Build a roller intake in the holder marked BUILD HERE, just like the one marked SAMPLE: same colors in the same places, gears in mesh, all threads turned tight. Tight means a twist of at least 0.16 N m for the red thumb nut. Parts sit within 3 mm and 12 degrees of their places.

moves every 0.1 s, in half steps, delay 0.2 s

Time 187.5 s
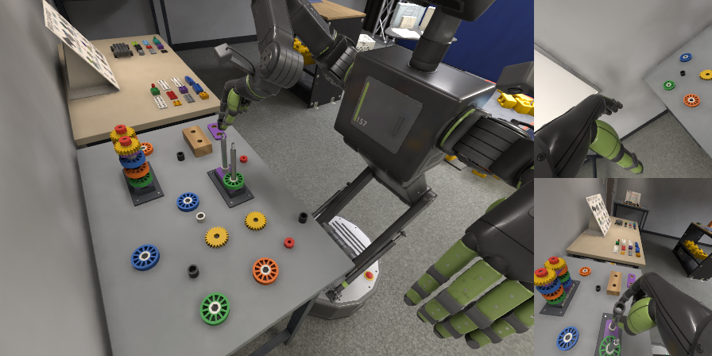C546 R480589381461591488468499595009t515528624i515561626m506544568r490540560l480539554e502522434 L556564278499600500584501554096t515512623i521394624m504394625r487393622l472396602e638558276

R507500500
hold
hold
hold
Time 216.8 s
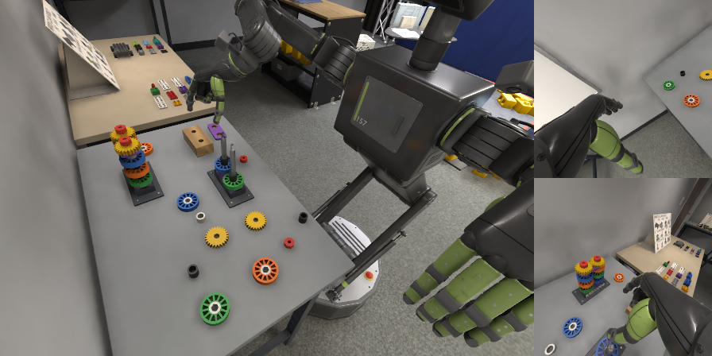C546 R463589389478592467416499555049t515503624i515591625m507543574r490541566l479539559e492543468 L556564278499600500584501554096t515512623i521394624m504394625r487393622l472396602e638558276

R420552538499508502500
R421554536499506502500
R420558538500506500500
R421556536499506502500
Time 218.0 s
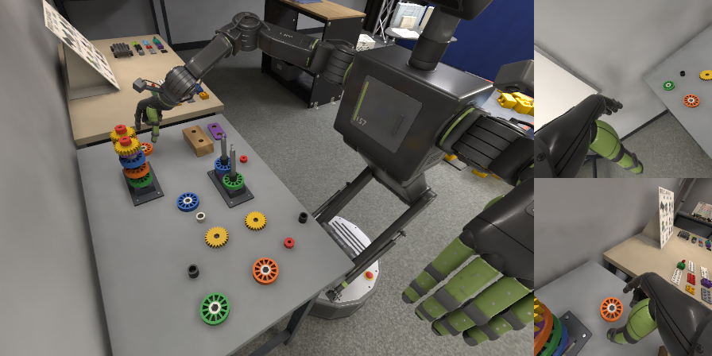C546 R412625412474592470425500566049t515503624i515591625m507543574r490541566l479539559e488563471 L555564278499600500584501554096t515512623i521394624m504394625r487393622l472396602e639558276

hold
hold
hold
hold
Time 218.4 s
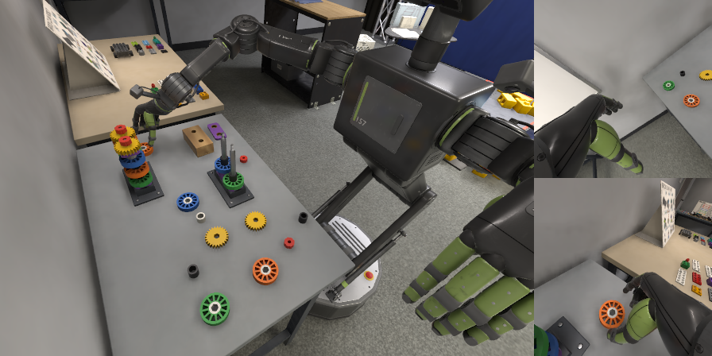C546 R409629413474592470425500566049t515503624i515591625m507543574r490541566l479539559e487564469 L555564278499600500584501554096t515512623i521394624m504394625r487393622l472396602e638558276

hold
hold
R503498499
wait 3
R497516493
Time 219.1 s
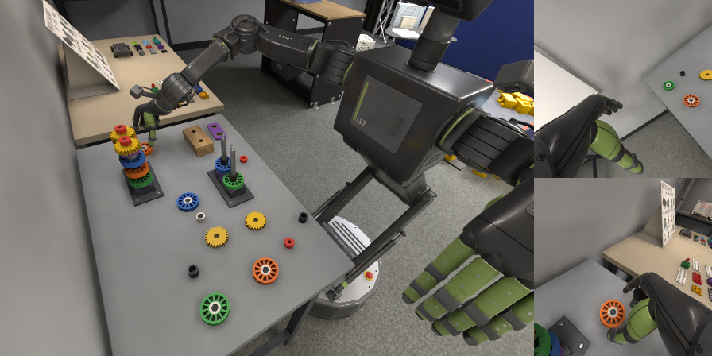C546 R409629413474592470425500566049t515503624i515591625m507543574r490541566l479539559e487564469 L555564278499600500584501554096t515512623i521394624m504394625r487393622l472396602e638558276

R493536489497500501500
R494542491
R498536496
R500520500
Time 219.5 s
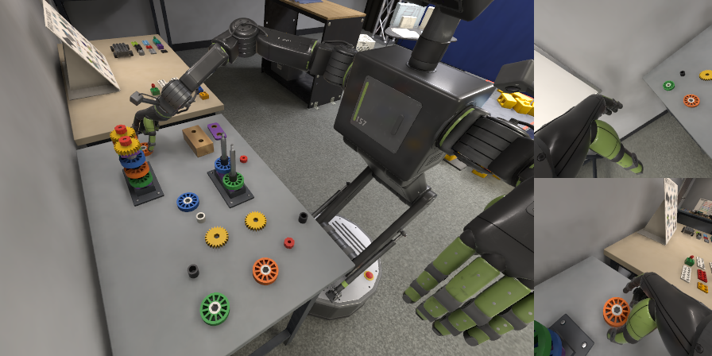C546 R408634411474591469425501566049t515503624i515591625m507543574r490541566l479539559e486566467 L555564278499600500584501554096t515512623i521394624m504394625r487393622l472396602e638558276

hold
hold
hold
Rt500505500i500495500
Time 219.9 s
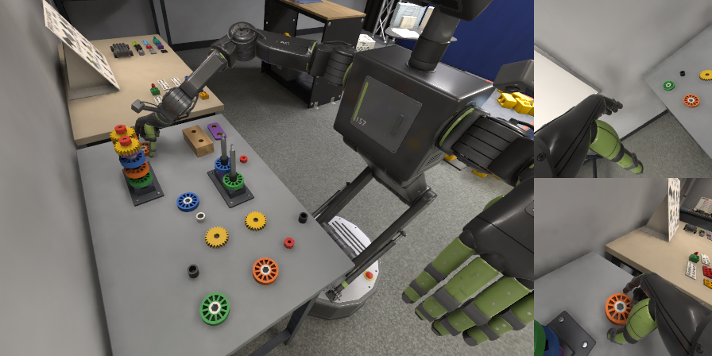C546 R408638411474591469425501566049t515503624i515591625m507543574r490541566l479539559e486568465 L555564278499600500584501554096t515512623i521394624m504394625r487393622l472396602e638558276

hold
Rt500505500i500495500
R502498501t500505500i500495500
Rt500504500i500495500
Rt500504500i500495500
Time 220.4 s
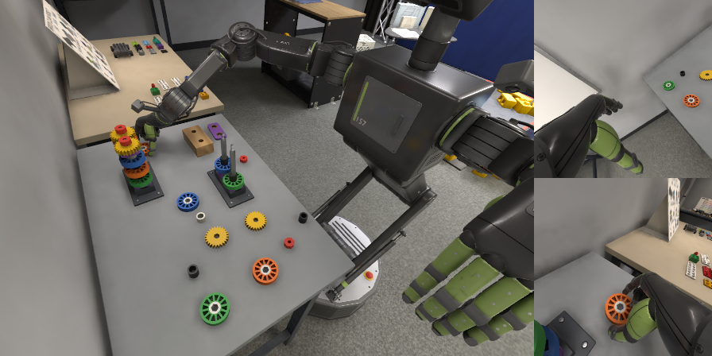C546 R408638411474591469425501566041t515508624i515585625m507543574r490541566l479539559e486568465 L555564278499600500584501554096t515512623i521394624m504394625r487393622l472396602e638558276

Rt500504500i500495500
Rt500501500i500498500
Rt501506500i501494500m500500499r500500499l500501499
Rt501508499i501492499m500500497r500500497l501500497
hold
Rt500509499i500491499m500500497r500500497l501500497
Rt500510500m500500497r499500497l501500497
